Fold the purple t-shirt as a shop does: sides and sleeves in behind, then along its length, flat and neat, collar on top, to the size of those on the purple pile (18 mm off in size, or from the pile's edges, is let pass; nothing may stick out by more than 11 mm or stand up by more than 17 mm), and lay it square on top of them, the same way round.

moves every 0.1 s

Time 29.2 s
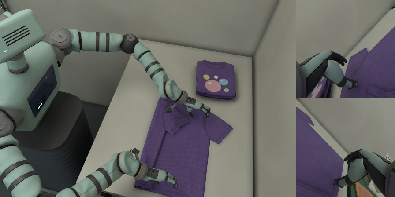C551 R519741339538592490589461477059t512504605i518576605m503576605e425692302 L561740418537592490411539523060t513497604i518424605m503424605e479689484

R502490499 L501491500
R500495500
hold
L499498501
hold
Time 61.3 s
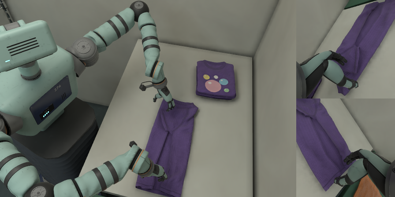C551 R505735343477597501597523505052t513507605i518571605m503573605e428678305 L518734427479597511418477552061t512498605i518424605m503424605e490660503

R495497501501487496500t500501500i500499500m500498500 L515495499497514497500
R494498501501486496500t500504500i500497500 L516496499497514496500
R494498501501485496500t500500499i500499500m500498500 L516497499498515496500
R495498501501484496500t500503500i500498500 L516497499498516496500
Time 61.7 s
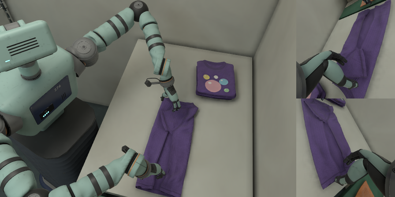C551 R503735343483598497595517526047t513510604i518569605m503571606e425681302 L526733427487598511430483570061t512498605i518424605m503424605e490660504

R495498501501484496500t500501500i500499500m500497500 L517497499497516496500
R494498501501484496500t500504500i500497500m500499500 L517498499497516497500
R494499500501483495500t500501500i500499500m500498500 L517498498497517497500
R495499500501483496500t500499500 L517498498497518497500
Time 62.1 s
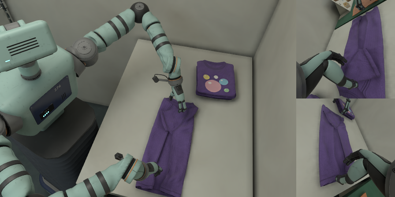C551 R502735343491599495586511550043t513512604i518567605m503569606e421685299 L534732426493599509449489586061t512498605i518424605m503424605e491661503

R495499500501483498500t500499500m500498500 L518499498497518498500
R495500500502484498500 L519501498496518498500
R495500500502484498500 L519502498496518498500
R495500500502484499500t500505500i500497500m500498500 L518503498497518499500
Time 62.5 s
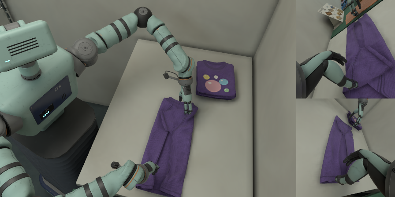C551 R500735343495600496571507570043t513512604i518567605m503567606e420689299 L543734426497600505474495596061t512498605i518424605m503424605e494665500

R495501500502484499500t500502500i500498500 L517504499497517499500
R496501500502485499500t500505500i500497500m500498500 L515505499497517499500
R496501499502486499500t499500500i500499500 L513505498497516499500
R496502499501487499500t500499500 L511505498497515499500e511512483
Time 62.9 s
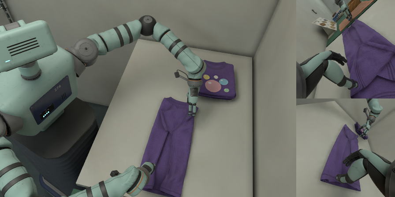C551 R499736343497600497554504584037t513515605i517565605m503565606e421692300 L550737425498600500499500600061t512498605i518424605m503424605e499672494

R496502500501487499500t500499500m500499500 L508506499497514499500e509513485
R496501499501488499500 L506505499497513499500e507517487
R496501499501489499500i500499500 L504506500498511499500e506520489
R496501500501491499500 L502508500499509499500
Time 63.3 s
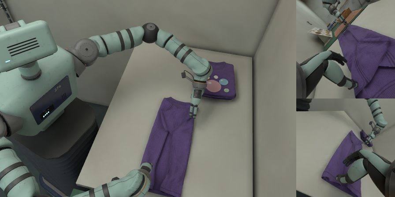C551 R498738343499600499540502592038t513514604i517564605m503564606e422694302 L553739424499600497516503599061t512498605i518424605m503424605e502679489

R497501500501492499500t500501500m500499500 L500510500499507499500
R497500499501492499500 L500509500499505500500
R497500499501494499500 L499509500499503500500e502515493
L498505500499502500500
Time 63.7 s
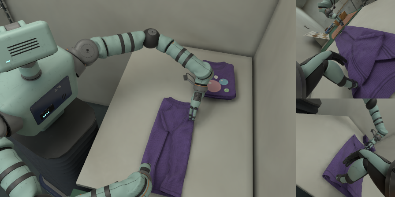C551 R498738343500600500529500596036t513515604i517564605m504564606e423696303 L554745424499600495524505597061t512498605i518424605m503424605e503684486

R498499500500499500500
hold
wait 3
L499498499
R498498499
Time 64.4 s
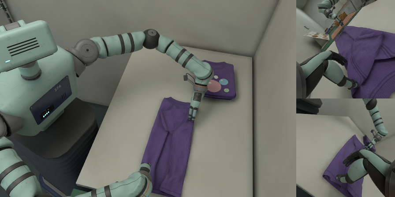C551 R497739343500600500528500596036t513515605i517564605m504564606e423696303 L554745424499600495525506597061t512498605i518424605m503424605e503685486

L498498499
hold
hold
R499499500
L499502496
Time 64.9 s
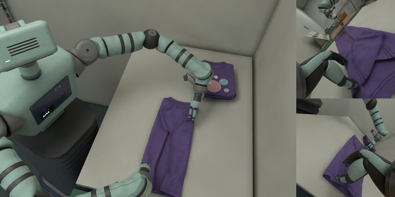C551 R497739343500600500528500596036t513515605i517564605m504564606e423696303 L554745424499600495525506597061t512498605i518424605m503424605e503685486

L499506492
L499505494
L499502498
L498500500
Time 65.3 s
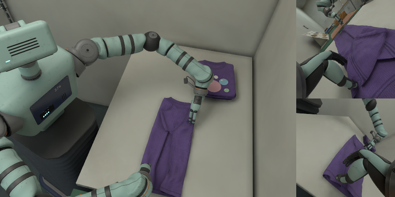C551 R498739343500600500528500596036t513515605i517564605m504564606e423696303 L554748422498600495525505597061t512498605i518424605m503424605e504687484

R498498500 L498500500
hold
L498499499
L498500499
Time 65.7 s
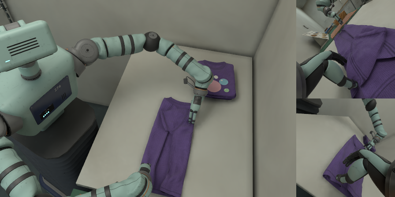C551 R497739343500600500528500596036t513515605i517564605m504564606e423696303 L554748422499600495525506597061t512498605i518424605m503424605e504687484

hold
L499500500
L499500500t500502500i500497500m500498500
L498500501t500503500
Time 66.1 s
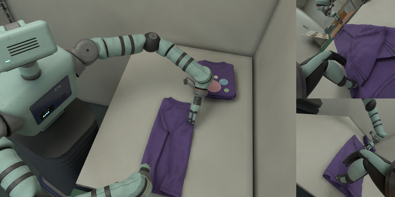C551 R497739343500600500528500596036t513515604i517564605m504564606e423696303 L554749422499600495525506597062t512498605i518423605m503423605e504688484

L498500501t500504500i500497500m500497500
L499500502t501505500i500498500m500497500
L499501502t501506499i500497500m500496500
L499501502t501506499i500497500
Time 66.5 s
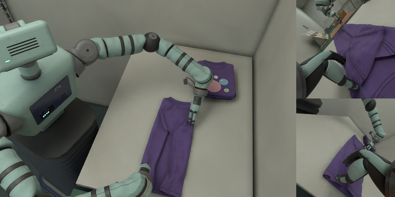C551 R497739343500600500528500596036t513515605i517564605m504564606e423696303 L554750423499600495525505597070t513502605i518420606m503420605e504688484

L499500502t500507499i500496500m500496500
L500500503t500507499i500496500
L500500503i500496500m500497500
L499499502t501505498i499496499m500497500
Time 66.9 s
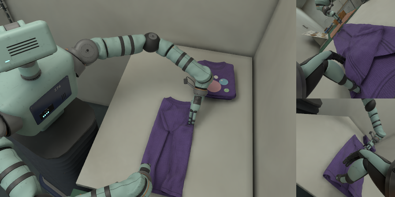C551 R497739343500600500528500596036t513515605i517564605m504564606e423696303 L555750424499600495525505597080t513509604i518414605m503416605e504688484

L499499502i499497499
Lt500502499
L498499500t499498501
Lt499497502
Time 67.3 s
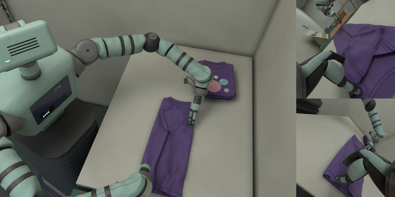C551 R497739343500600500528500596036t513515605i517564605m504564606e423696303 L555750424498600495525506597080t513512603i517412605m503414605e503688485

Lm501500500
Lt500497501i501500500
Li501501500
Lt500497501i501502501m500501500
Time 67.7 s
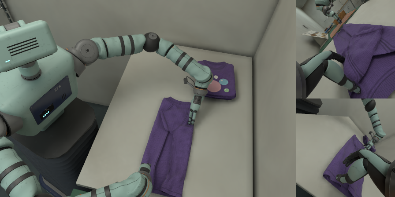C551 R497739343500600500528500596036t513515605i517564605m504564606e423696303 L555750424499600495525506597080t513509604i518412605m504413605e503688485

L499499500498500500500t500496501i500502501
L499500500497500501500i500502501
L498501500i500503501
L498501500499500500500i500501500
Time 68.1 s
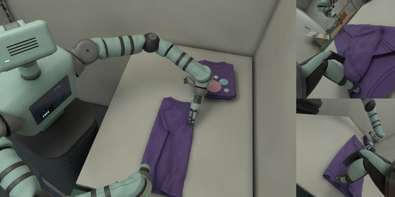C551 R497739343500600500528500596036t513515605i517564605m504564606e423696303 L555750424498600492525508597080t512508604i518414605m504414605e503689485

Lt501496501
Lt501498500i500497499m500498500
L499502501
L499502502t501499500i500494498m500498500
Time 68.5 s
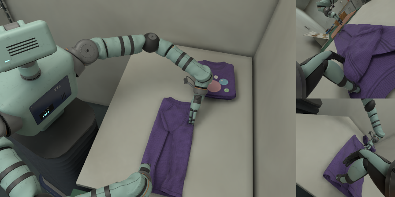C551 R497739343500600500528500596036t513515605i517564605m504564606e423696303 L555750425498600492525508597080t513508604i518414605m504412605e503689485

L499501503t501501500i500495498m500498500
L500501504t501502499i500497499m500498500
hold
hold
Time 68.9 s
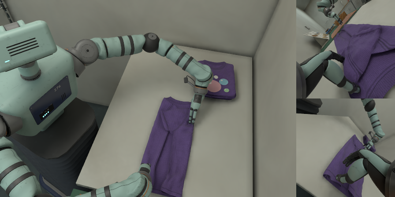C551 R497739343500600500528500596036t513515604i517564605m504564606e423696303 L555750426498600492525508597080t513508603i518411604m504410605e503689485

hold
L498501501t501499500
Lt501498500
Lt501497501
Lt502497501
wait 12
Lt503498500
hold
hold
Lt502499501
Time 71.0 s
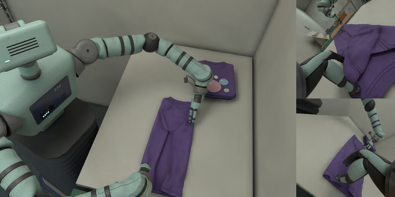C551 R497739343500600500528500596036t513515605i517564605m504564606e423696303 L555751426498600492525508597080t514507603i518411604m504410605e503689485

Lt502496502i500502501m500504500
L498497499t501495502i500505501m500505500
R499499500 L498490499500500500500t501495502i500503501m500501500e500502500
R499500500 L498482499501500500500t499499501i500503500m500503500e499500501
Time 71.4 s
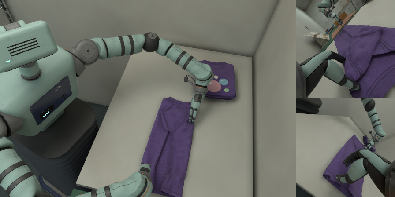C551 R498739343500600500528500596036t513515605i517564605m504564606e423696303 L555748426498600493525507597077t514503605i518414605m504413605e503689486

L497478498502500500500t499494501i500503501m500502500e499498501
R498500500 L496478496502500499500t499488501i500506502m500504501
L495482494502500499500t499500499i500502500m500503500
R498500500 L495485489t499503500m500501500
